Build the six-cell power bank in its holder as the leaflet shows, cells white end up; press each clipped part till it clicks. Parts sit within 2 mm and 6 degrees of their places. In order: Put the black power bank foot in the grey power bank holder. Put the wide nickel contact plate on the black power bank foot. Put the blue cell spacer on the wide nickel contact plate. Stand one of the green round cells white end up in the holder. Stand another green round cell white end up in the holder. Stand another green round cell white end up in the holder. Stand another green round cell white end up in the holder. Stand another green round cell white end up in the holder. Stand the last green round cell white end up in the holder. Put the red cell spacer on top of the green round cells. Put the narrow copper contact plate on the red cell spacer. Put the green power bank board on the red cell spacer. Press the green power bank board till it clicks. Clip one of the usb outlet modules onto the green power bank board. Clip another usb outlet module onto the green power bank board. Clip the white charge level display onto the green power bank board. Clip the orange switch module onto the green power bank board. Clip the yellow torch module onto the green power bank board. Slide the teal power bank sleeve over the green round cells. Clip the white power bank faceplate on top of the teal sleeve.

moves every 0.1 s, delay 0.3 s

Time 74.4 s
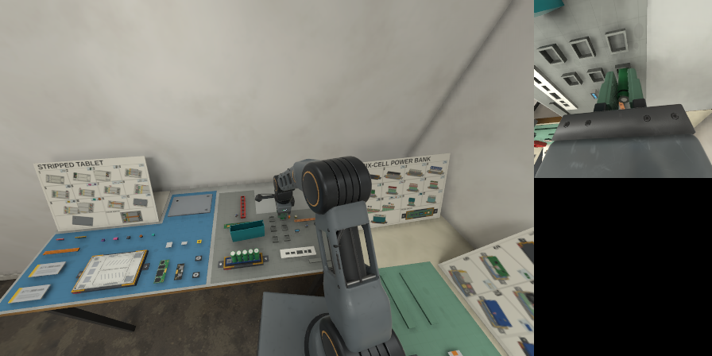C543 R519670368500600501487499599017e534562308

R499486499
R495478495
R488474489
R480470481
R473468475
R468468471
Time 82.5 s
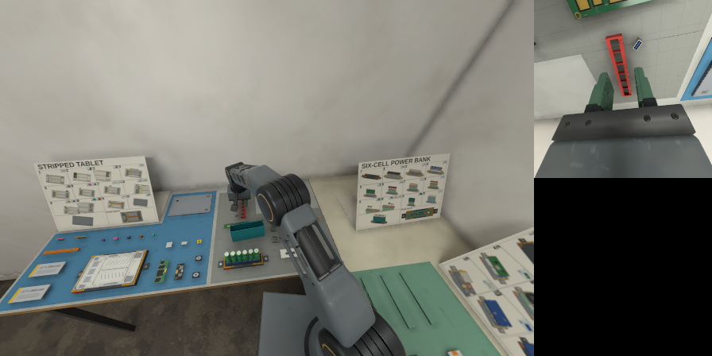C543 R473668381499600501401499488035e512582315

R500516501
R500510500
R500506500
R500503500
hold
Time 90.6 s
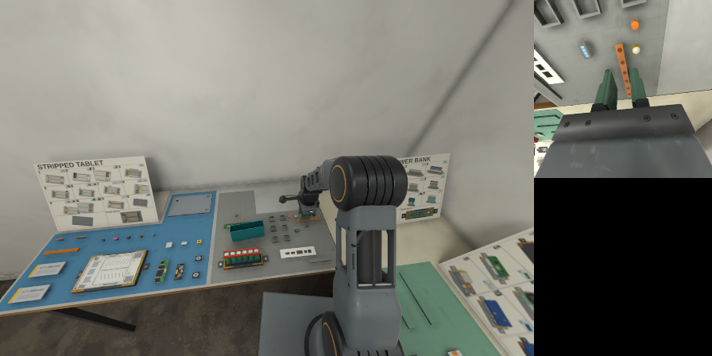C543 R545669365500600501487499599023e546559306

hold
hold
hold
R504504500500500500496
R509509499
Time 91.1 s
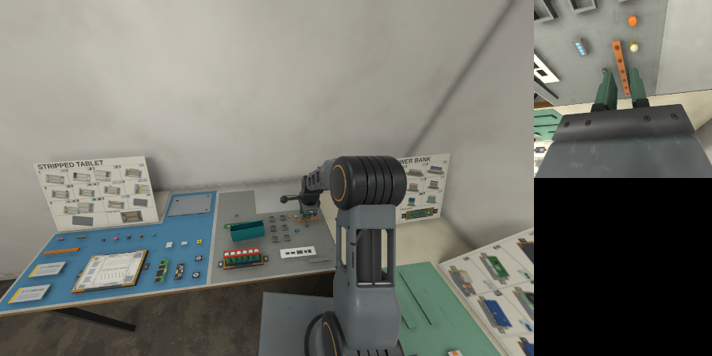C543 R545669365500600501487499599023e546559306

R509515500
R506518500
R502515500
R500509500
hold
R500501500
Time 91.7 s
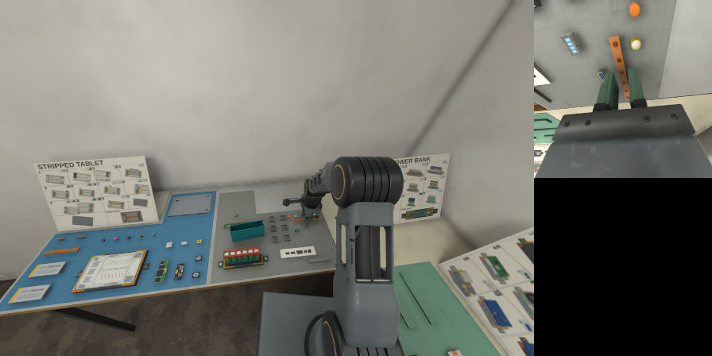C543 R548676365500600501487499599019e548562310

hold
R500500500500500500491
hold
hold
hold
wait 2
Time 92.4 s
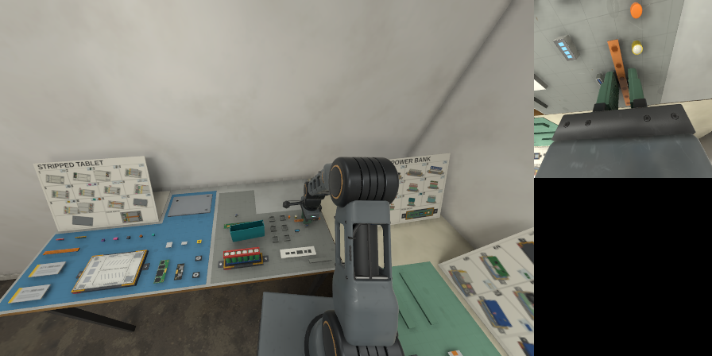C543 R548677365500600501487499599013e548563311

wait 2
R500494499
R497488497
R487481491500500499500
R477477485
R468476479500500499500
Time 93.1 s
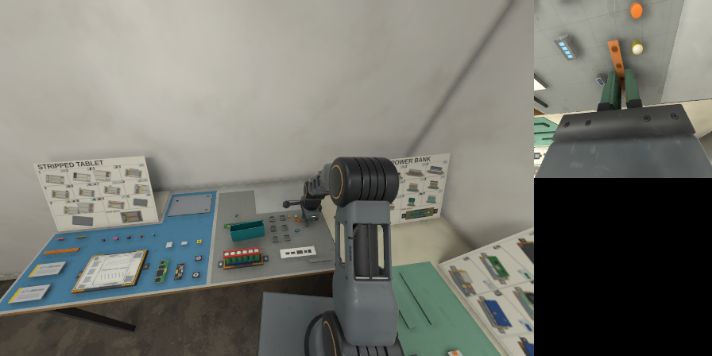C543 R548675365500600501487499599011e547561309

R464478475500500499500
R461480474500500499500
R460482473500500499500
R459484472500500499500
R459485472500500499500
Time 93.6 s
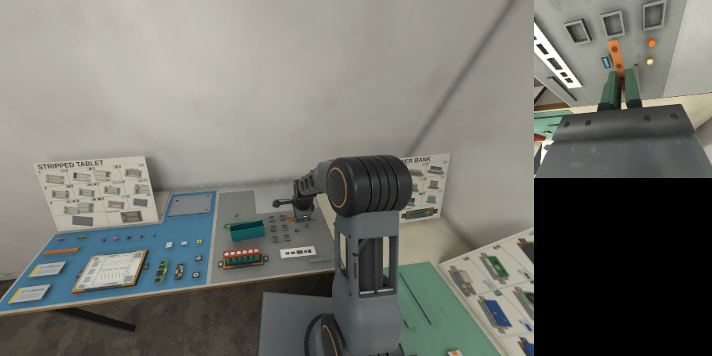C543 R531663354502600501487499599011e540552296

R458486472500500499500
R458488473500501499500
R458490473499501499500
R458491472499500499500
R458493471500500499500
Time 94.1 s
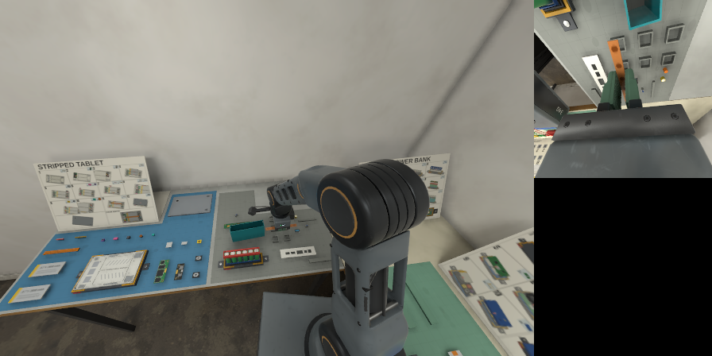C543 R511656340504600502487498599011e534547283

R457496471500500499500
R459500473
R464504477
R475507484499500500500
R485507490
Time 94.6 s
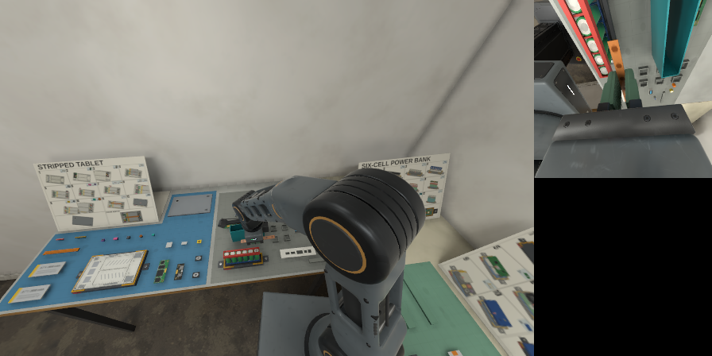C543 R489652325507600502487499599011e527546277

R493504496
R497501499500500500500
hold
hold
hold
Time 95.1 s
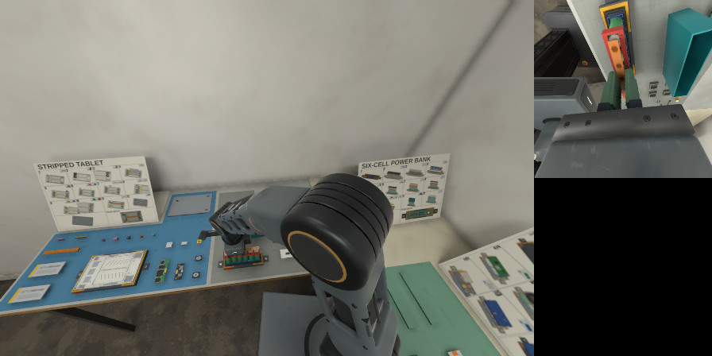C543 R479655318507600501487500599011e523548277

R501500500
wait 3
R500503500
R500505500499500501500
R500506500
R501504500
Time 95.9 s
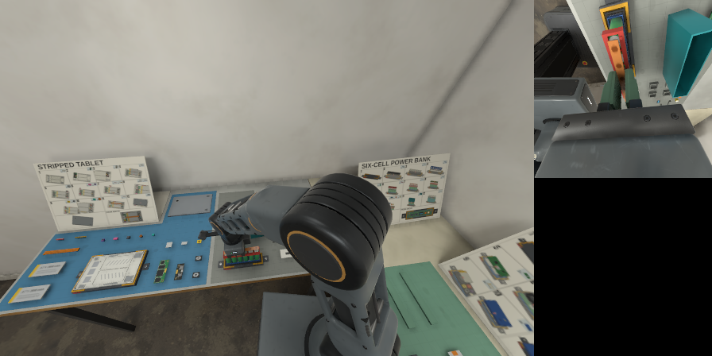C543 R479655319507600501487500599011e522548278

R501502500
hold
hold
hold
hold
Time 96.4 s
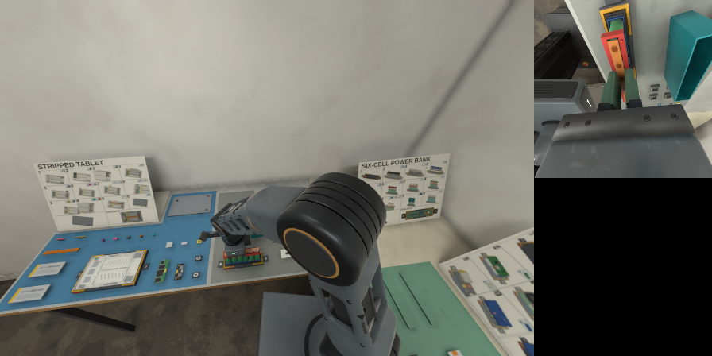C543 R479657319506600500487500599011e522548278

hold
hold
R499500500
R498500500500500500508
R498500500
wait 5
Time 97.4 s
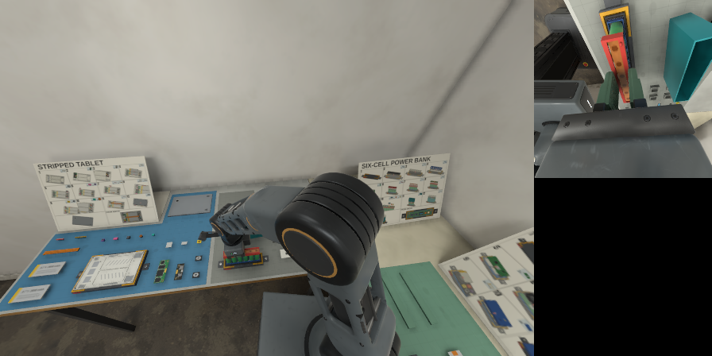C543 R479657319506600500487500599019e521549279

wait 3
R500495500
R500489501500500500516
R497488508
R492490519
R486491532500500501500
R482492542500500502500
R479496548500500502500
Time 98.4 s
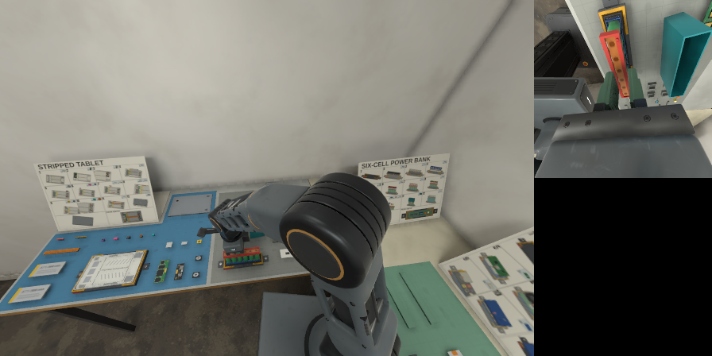C543 R477652322506600500487500599021e522549279

R478503550500500502500
R480513548501500503500
R482522543501500503500
R486532533
R491537522500500502500
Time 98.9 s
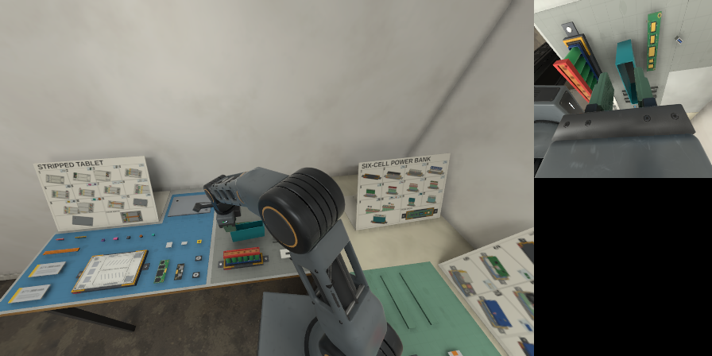C543 R466654349502600500487500599035e514559293

R495532511
R498521504501500502500
R499510500
hold
hold
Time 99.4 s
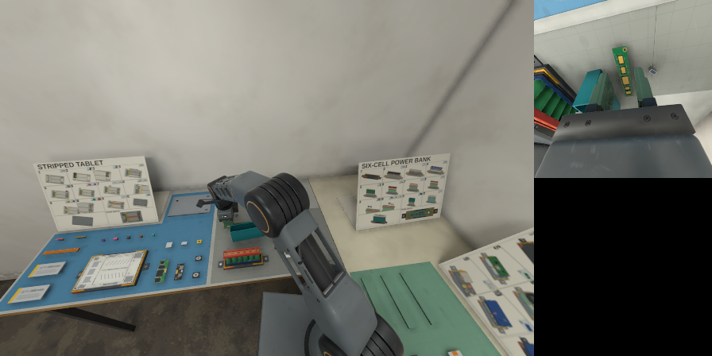C543 R462668357500600500487500599035e507571303

hold
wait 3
R494501499
R487503498
R485510497
R488515498
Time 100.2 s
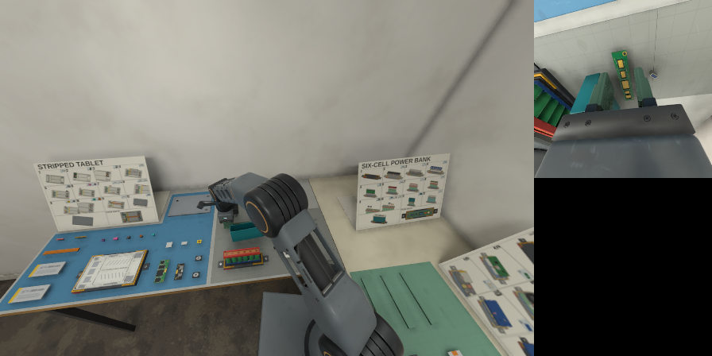C543 R461668357499600501487499599035e507572303

R495517499
R498514500
R500510500
R500506500
hold
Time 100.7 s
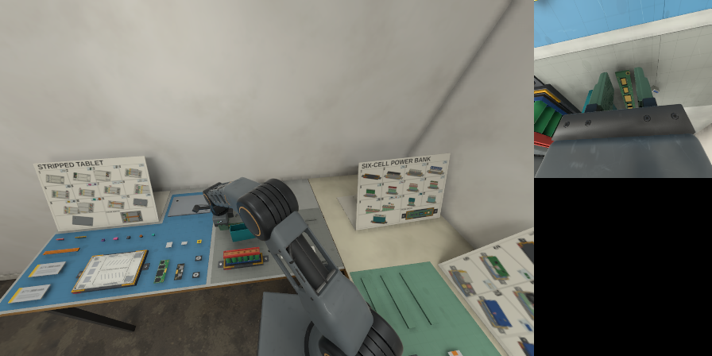C543 R456675356499600500487499599035e503577305

hold
hold
R500500500500500500486
hold
hold
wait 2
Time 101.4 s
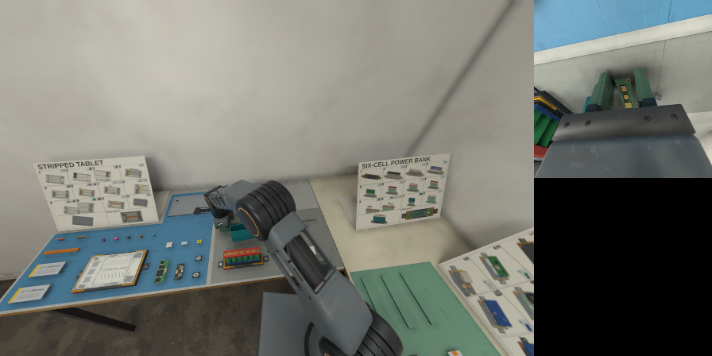C543 R456677356499600501487499599035e502578305

hold
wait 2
R500494500
R500486500
R499472500
R500460498
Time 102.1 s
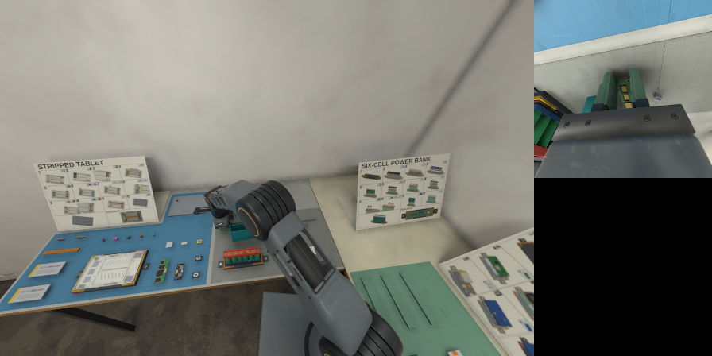C543 R456676356499600501487499599022e503577305

R501454492
R504458485
R504473483
R505489482
R507497475
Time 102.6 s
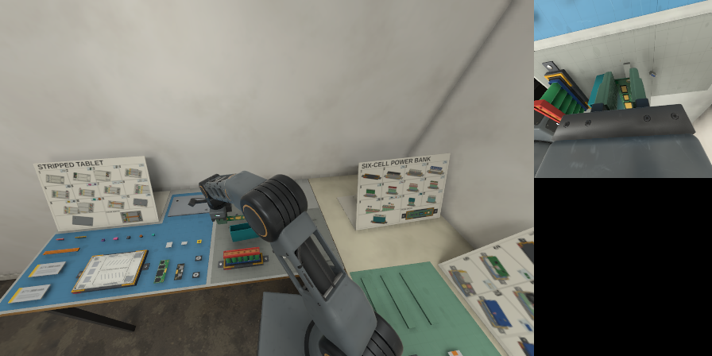C543 R457655352499600501487499599022e508566298

R509497464
R511496455
R513497451
R513500453
R511502457
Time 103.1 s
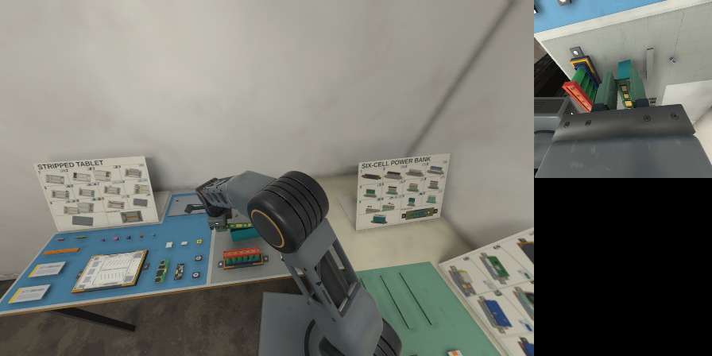C543 R461653337499600501487499599022e513557288

R508504469
R505503481
R502502492
hold
hold
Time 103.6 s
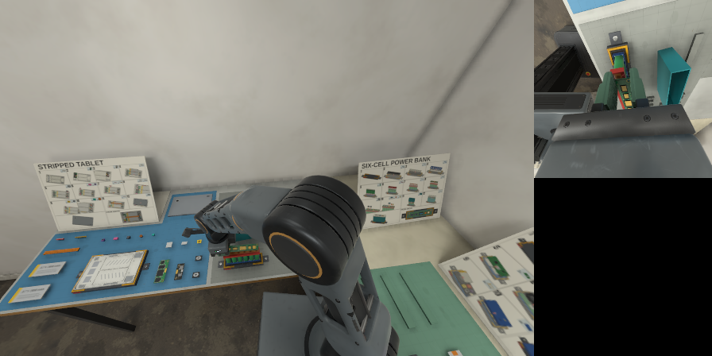C543 R466654318499600501487499599022e518550278

R501500500
hold
hold
hold
R500501500499500498500
R500502500499500496500
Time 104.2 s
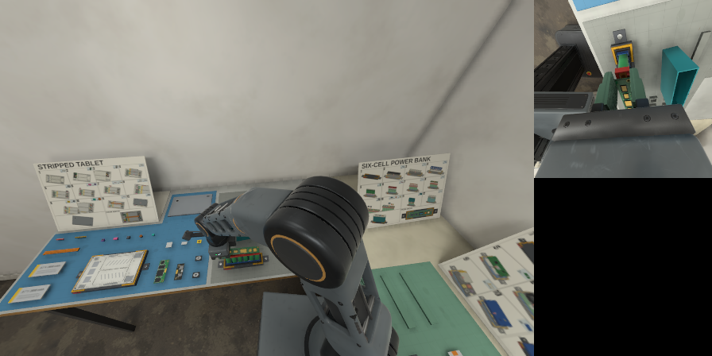C543 R466655317499600500487499599022e518550278

R500503500499500494500
R500503500499500494500
hold
R500501500
hold
hold
